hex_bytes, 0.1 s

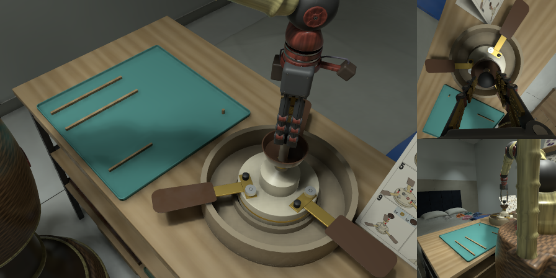R 156 616 588, 0 100 0, -27 0 -96, 49. Base. Camera 868, -1 74 67, 100 1 0

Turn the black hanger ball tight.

7FC803802800800800EF2800800800
